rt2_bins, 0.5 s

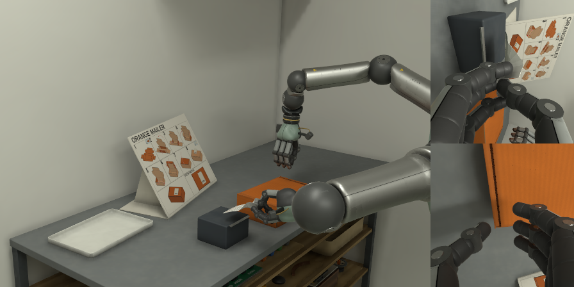R 658 -287 145, 1 3 -100, 21 98 3, 26, tips 0 -23 145, 23 21 147, 0 21 146, -23 21 146. L 562 144 138, 90 -24 -36, 34 -10 93, 0, tips 0 2 142, 23 2 143, 0 -10 147, -23 3 143. Base. Camera -31 1449 721, 48 -84 -27, -86 -50 2

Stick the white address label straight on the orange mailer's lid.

0 128 128 128 128 128 128 202 128 128 128 128 128 128 128 128 128 128 128 128 122 129 138 129 133 128 255 128 128 128 128 128 128 128 128 128 128 128 128 128 128 128
